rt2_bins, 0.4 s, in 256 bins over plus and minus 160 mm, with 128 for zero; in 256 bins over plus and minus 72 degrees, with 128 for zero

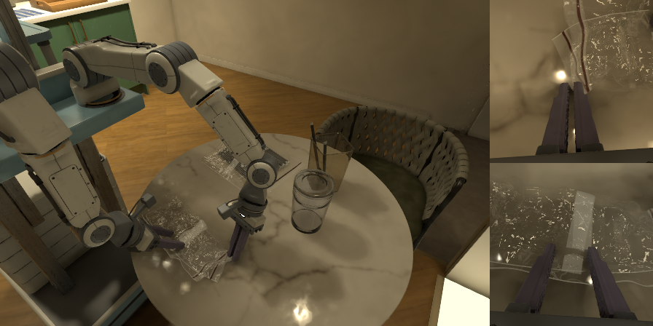R 659 50 766, 13 60 -79, 98 -21 1, 42. L 815 103 766, -8 -38 -92, -98 20 0, 6. Camera 1072 -223 1411, -43 63 -64, 83 56 0

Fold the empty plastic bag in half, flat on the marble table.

0 128 128 128 128 128 128 122 130 127 129 128 128 128 230
